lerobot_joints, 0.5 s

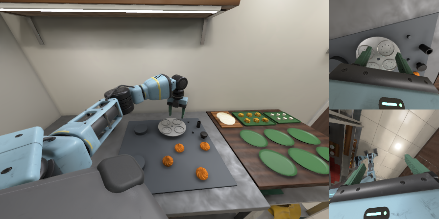R joints 44 124 12 120 -47 96 -149, 315 -386 1153, 0 0 -100, 0 -100 0, 110. L joints 115 49 -81 62 85 -95 40, 611 446 923, -1 0 -100, 47 -89 0, 68. Torso joints 387. Base. Head 49 32. Camera 181 67 1312, 56 64 -52, 75 -66 0
{"right_j1.pos": 44.5, "right_j2.pos": 124.1, "right_j3.pos": 11.7, "right_j4.pos": 120.3, "right_j5.pos": -46.7, "right_j6.pos": 95.8, "right_j7.pos": -148.8, "right_grip.pos": 100, "left_j1.pos": 114.9, "left_j2.pos": 49.3, "left_j3.pos": -80.6, "left_j4.pos": 62.4, "left_j5.pos": 85.0, "left_j6.pos": -95.3, "left_j7.pos": 40.5, "left_grip.pos": 62, "t1.pos": 386.9, "forward.pos": 0.0, "left.pos": 0.0, "turn_left.pos": 0.0, "pan.pos": 48.8, "tilt.pos": 31.6}

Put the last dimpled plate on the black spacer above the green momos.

{"right_j1.pos": 44.5, "right_j2.pos": 124.0, "right_j3.pos": 11.7, "right_j4.pos": 120.3, "right_j5.pos": -46.7, "right_j6.pos": 95.8, "right_j7.pos": -148.8, "right_grip.pos": 100, "left_j1.pos": 114.6, "left_j2.pos": 48.7, "left_j3.pos": -80.6, "left_j4.pos": 61.9, "left_j5.pos": 84.7, "left_j6.pos": -94.8, "left_j7.pos": 39.0, "left_grip.pos": 62, "t1.pos": 386.9, "forward.pos": -0.2, "left.pos": 0.1, "turn_left.pos": 0.0, "pan.pos": 48.7, "tilt.pos": 31.6}
